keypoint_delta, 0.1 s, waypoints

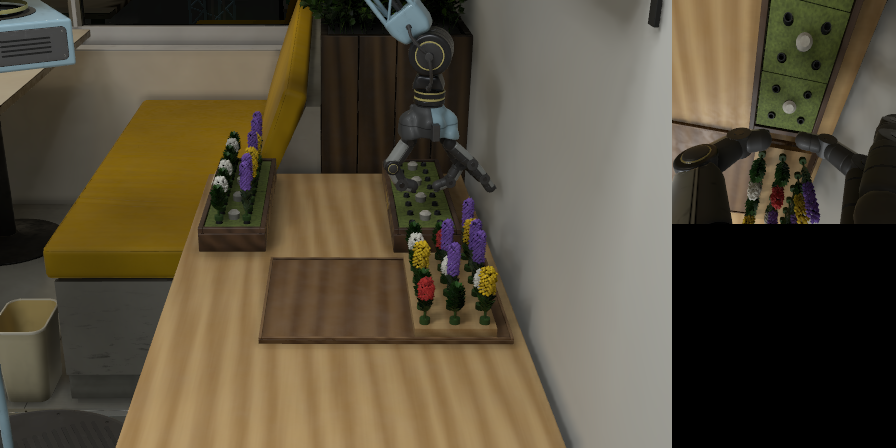R 179 659 1714, 0 100 0, 99 0 15, 28, tips 0 -27 158, 30 123 158, 0 24 160, -30 123 158. Base. Camera 780, 0 39 92, 100 0 0

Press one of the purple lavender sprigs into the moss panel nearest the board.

R498488486495500493502500504t500500500i500502498m500500500r500500500 B501500501
